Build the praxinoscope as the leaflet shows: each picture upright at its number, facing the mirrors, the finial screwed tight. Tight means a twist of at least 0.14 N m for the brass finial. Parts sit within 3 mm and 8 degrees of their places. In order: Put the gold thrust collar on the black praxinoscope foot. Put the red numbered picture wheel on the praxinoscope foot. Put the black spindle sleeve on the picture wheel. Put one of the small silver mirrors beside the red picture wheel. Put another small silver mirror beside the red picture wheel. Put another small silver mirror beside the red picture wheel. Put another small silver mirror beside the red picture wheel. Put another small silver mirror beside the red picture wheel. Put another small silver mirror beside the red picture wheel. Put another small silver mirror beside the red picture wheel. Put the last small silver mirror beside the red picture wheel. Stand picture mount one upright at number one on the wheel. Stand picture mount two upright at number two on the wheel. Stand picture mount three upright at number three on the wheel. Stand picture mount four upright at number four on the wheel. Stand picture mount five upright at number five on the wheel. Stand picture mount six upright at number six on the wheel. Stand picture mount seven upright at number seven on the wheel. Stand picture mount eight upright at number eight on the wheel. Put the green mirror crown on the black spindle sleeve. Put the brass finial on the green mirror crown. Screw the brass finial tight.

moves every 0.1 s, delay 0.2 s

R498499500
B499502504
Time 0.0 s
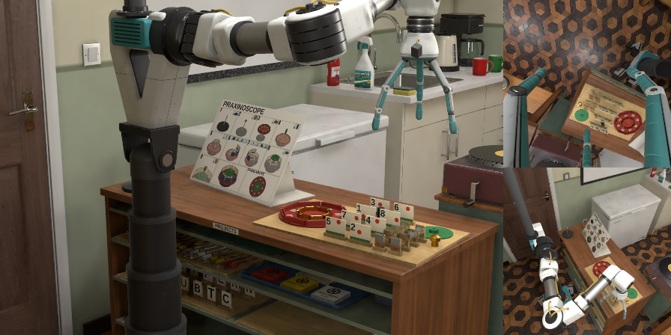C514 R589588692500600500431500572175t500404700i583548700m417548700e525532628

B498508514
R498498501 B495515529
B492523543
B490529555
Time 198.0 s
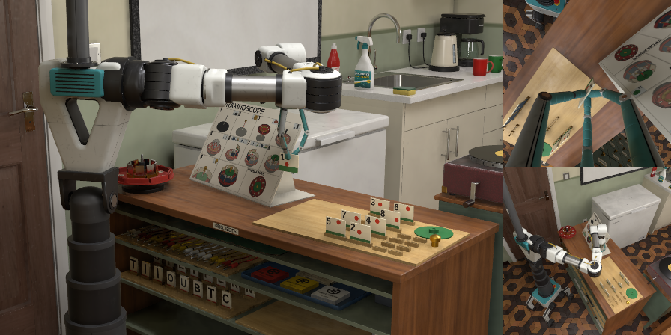C514 R523638827500600499549500587000t500492699i505504698m496503699e537575737

R430497548500492501500
R430497549500493501500
R430497549500493500500e478510574
R430497550501493500500e473506573
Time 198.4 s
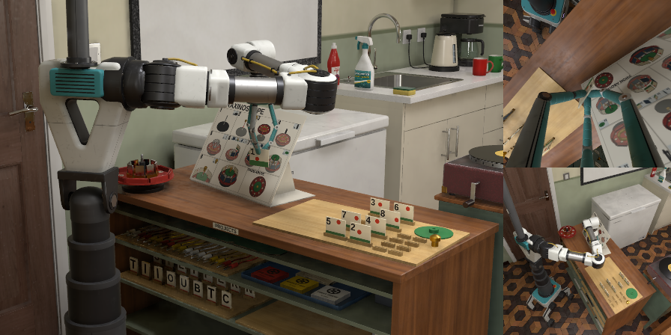C514 R502637843500600500541500591000t500492699i505504698m496503699e536579760

R431497550501492500500
R431497549501492500500
R431497549501492500500
R431497550501493500500e457492563
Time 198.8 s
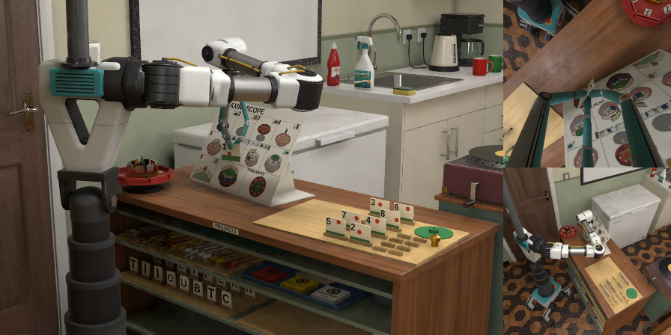C514 R481637859500600499534501594000t500492699i505504698m496503699e529582784

R431498550501493500500e453488560
R431497551501493500500e449486557
R432498550501492500500
R432498551501492500500
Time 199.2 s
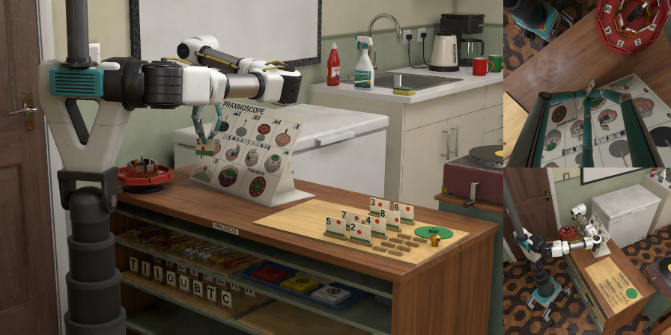C514 R460636876500600499526501597000t500492699i505504698m496503699e515581806

R432498551501492500500
R432498551501493500500
R432498551501493500500
R434500550502493500500e421492536
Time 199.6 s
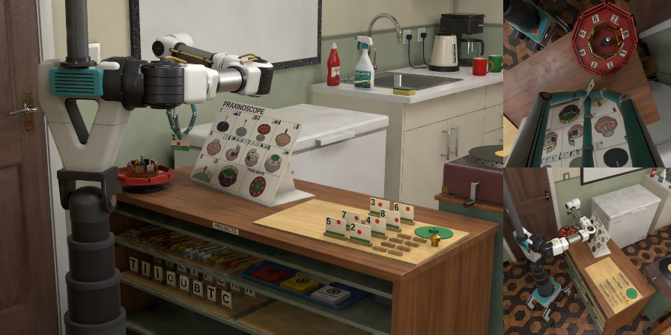C514 R439636893500600499518501598000t500492699i505504698m496503699e496578824

R441510545502493500500e427496527
R451523537502494500500e435504520
R468536524e457513511
R483541512
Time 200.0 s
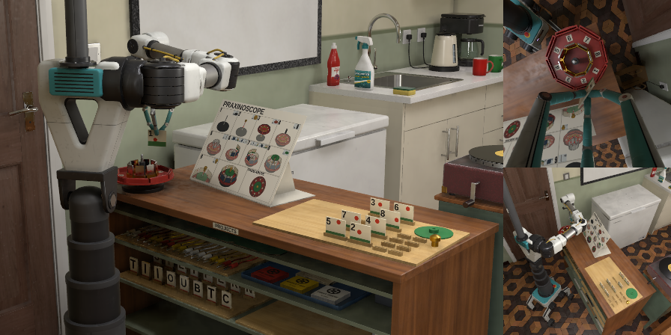C514 R418637909500600499510501599000t500492699i505504698m496503699e472576836

R494535504
R499524500
R499514499
R499507499
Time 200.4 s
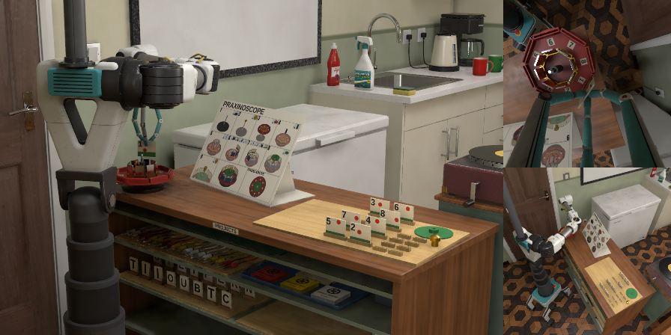C514 R411648916500600500507500600000t500492699i505504698m496503699e461581839

hold
hold
R499500499
hold
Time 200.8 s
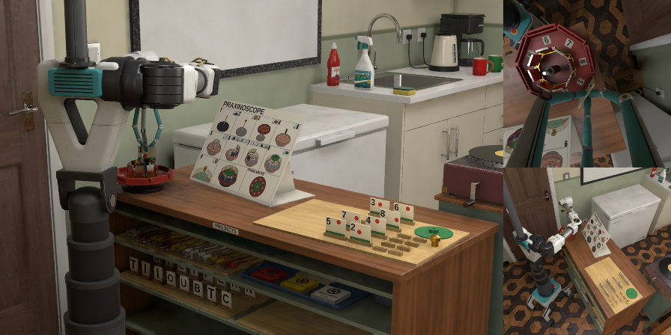C514 R411652916500600500507500600000t500492699i505504698m496503699e462583839

hold
hold
Rm512490494
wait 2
R498497499498499500500
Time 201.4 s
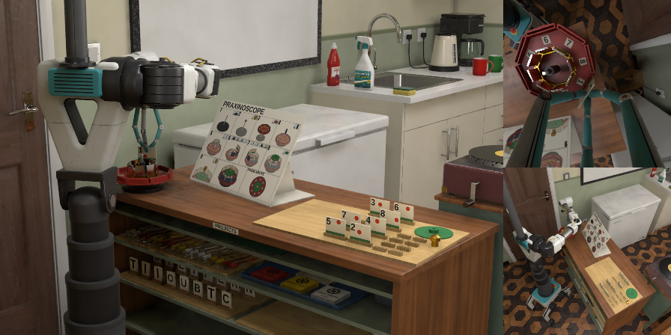C514 R411652916500600500507500600000t500492699i505504698m496503699e462583839

R496496499496497500500
hold
R497498499497498500500
R499500499
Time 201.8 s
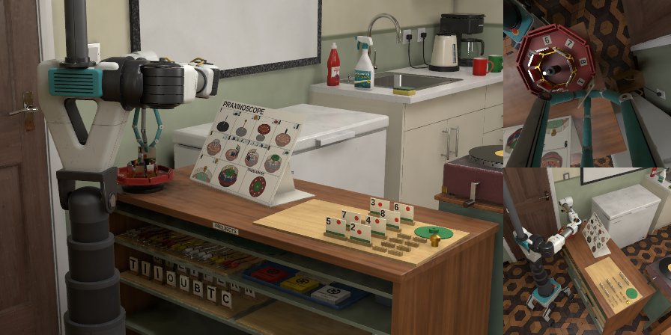C514 R411652916500600499506501600000t500492699i504503698m496503699e460583839

R499502498
R499503498
R499504499i486491494m512491495
R499506499
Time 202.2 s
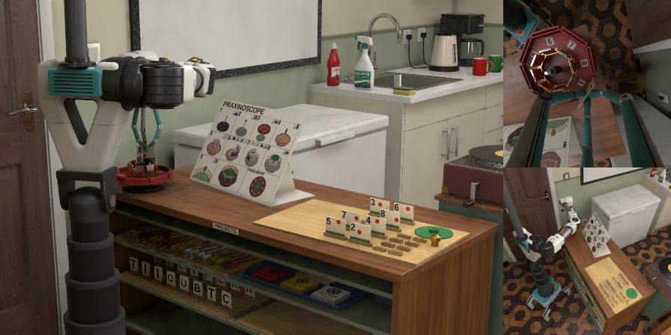C514 R410652916499600496504504600000t500492699i504503698m496503699e458582839

R499507499
R499508499
R499508499
R499506499
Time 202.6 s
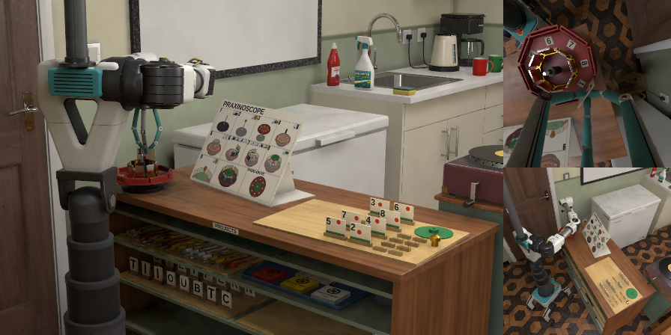C514 R410654916499600496504504600000t500492699i504503699m495503699e458583839

R499504499
hold
hold
hold
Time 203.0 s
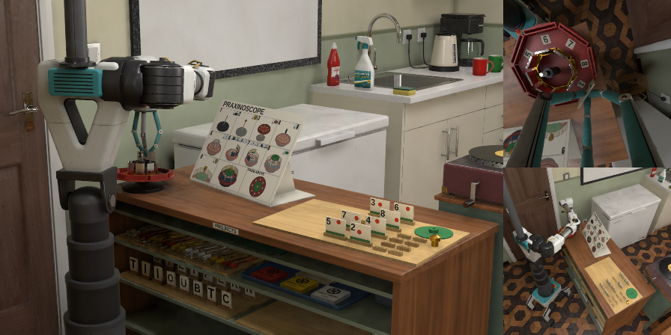C514 R410656916499600496504504600000t500492699i504503699m495503699e458585839

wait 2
R499498499i486491492
R499496499
R499493499
R498490499i488492494
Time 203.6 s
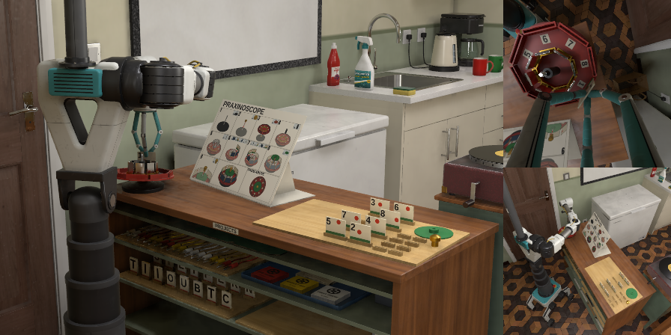C514 R410656916499600496504504600000t500492699i504503698m495503699e458585839

R498488499
R498486499
R499488499
R499491499
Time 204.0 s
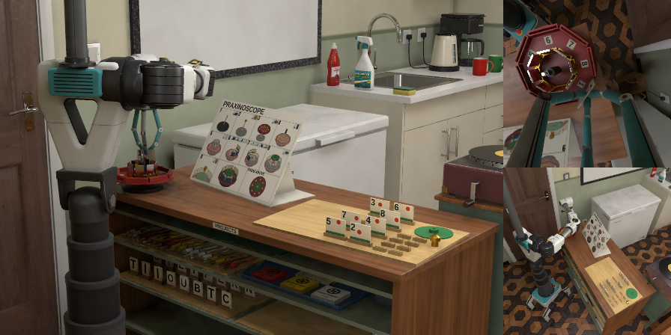C514 R410654916499600496504504600000t500492699i504503698m495503699e458584839

hold
hold
hold
hold
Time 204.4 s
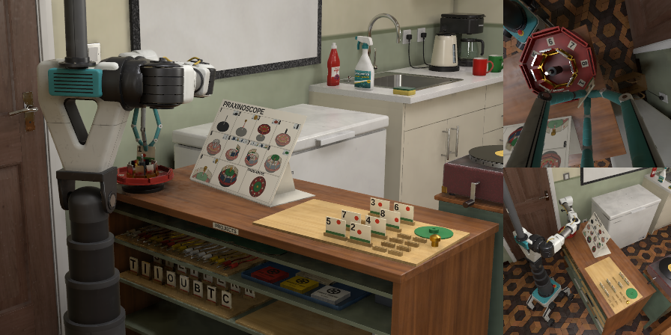C514 R410651916499600496504504600000t500492699i504503698m495503699e458582839

hold
R498498498499499500500
R498499498498498499500
Ri487491494
R498501499
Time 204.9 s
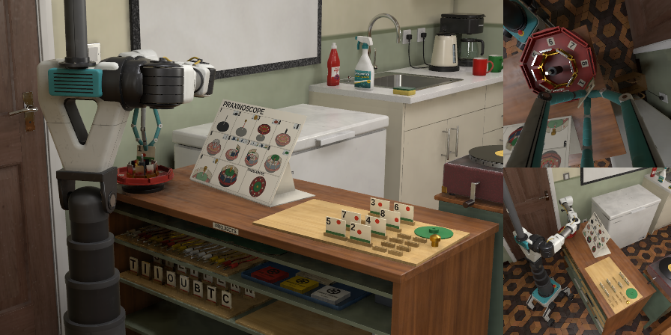C514 R410651916499600496504504600000t500492699i504503698m495503699e458582839

R499503499
R499504499
R499506499
R499507499
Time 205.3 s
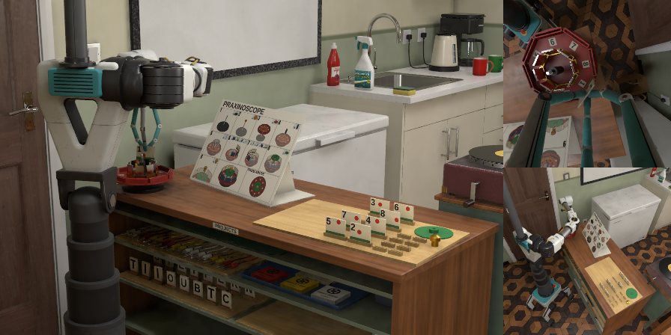C514 R410652916500600494502506600000t500492699i504503698m495503699e456582840

R499508499
R499508499
R499506499i486491493m512492495
R499504499
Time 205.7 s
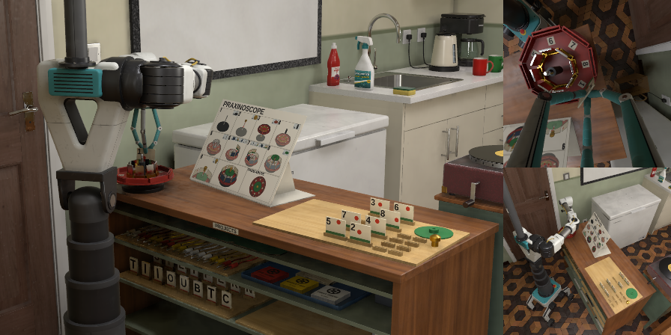C514 R410654916500600494503506600000t500492699i504503698m495503699e456583840

Ri487492494m513492494
hold
hold
hold
